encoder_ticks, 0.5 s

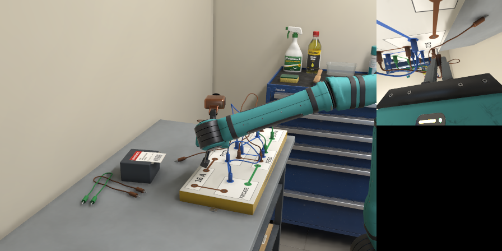R joints 7 -2 113 -61 82 110, 583 -255 107, -15 -85 -50, 98 -17 1, 12. Base. Camera 721 1123 703, -3 -93 -35, -100 4 -1
2124,2030,3329,1358,2983,3303,12,0,0,2048

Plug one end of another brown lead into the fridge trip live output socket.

2126,2038,3349,1353,2971,3323,0,0,0,2048
